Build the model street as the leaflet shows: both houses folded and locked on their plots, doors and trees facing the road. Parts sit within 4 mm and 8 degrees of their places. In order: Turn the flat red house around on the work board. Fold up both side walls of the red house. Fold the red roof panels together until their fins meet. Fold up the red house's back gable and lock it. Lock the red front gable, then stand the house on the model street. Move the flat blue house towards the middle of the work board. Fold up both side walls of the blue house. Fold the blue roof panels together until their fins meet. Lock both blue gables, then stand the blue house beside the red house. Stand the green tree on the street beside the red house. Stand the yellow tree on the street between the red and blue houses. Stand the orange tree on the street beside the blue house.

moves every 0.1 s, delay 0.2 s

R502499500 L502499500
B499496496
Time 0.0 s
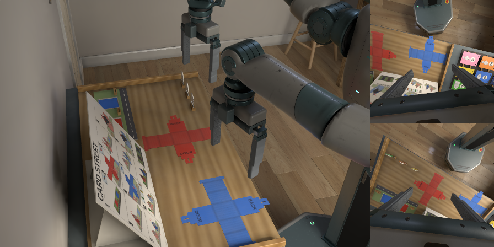C538 R511662525500600500555500417128e546580602 L526664427500600500555500416128e585605365

B498485487
B495470475
B493458465
B491450459
B491448457
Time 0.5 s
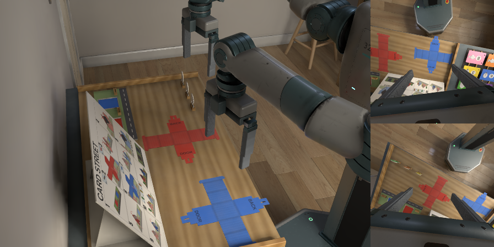C538 R510661543500600501550501413128e550581618 L520664444500600501550501413128e573605380

B492452459
B493462466
B496475477
L503499493 B498489490
hold
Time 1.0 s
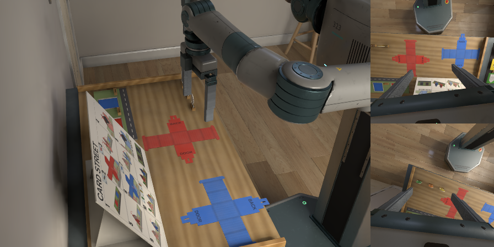C538 R510662583500600499539499408128e559580648 L507664484500600499538499408128e554605409

hold
hold
hold
hold
hold
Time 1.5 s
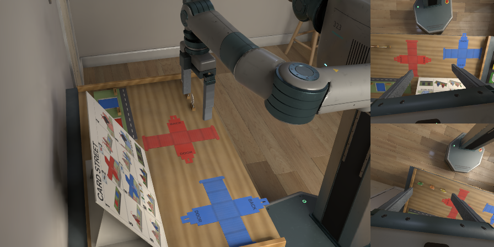C538 R511661583500600500538500407128e560580652 L507664484500600500538500407128e552605412

hold
hold
hold
hold
hold
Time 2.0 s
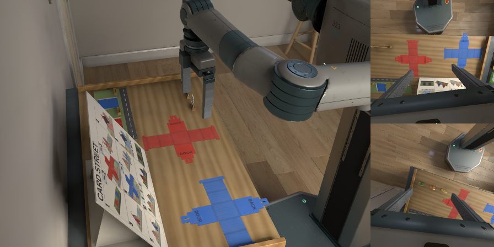C538 R511662584500600500538500407128e560580652 L507664485500600500538500407128e552605413

R502496503500501501460 L502501502504500500500
R502492506500501503460 L503504503509499501500
R503487510500502505460 L505510506519497501500
R504485513498502506488 L506514510527496501500
R505485515496501505500e527510516 L508518512536494501500
